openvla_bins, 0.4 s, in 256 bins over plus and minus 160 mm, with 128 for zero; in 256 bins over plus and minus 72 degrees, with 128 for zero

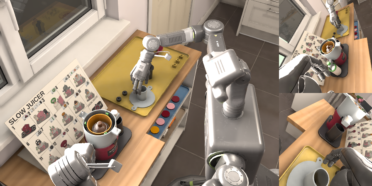R 14 -29 1478, 0 67 74, -50 64 -58, 66, tips 15 6 124, 23 87 125, 6 88 125, -10 40 66, -21 39 59. L -148 225 883, 0 67 74, 7 74 -67, 32, tips 15 -23 124, 24 -70 125, 6 -70 125, -10 -40 66, -22 -39 59. Base. Camera 1957, 0 -68 -74

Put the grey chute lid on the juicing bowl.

128 136 137 128 128 128 174 128 128 128 128 128 128 128 128 128 128 128 128 128 128 128 128 128 128 128 128 128 85 128 128 128 128 128 128 128 128 128 128 128 128 128 128 128 128 128 128
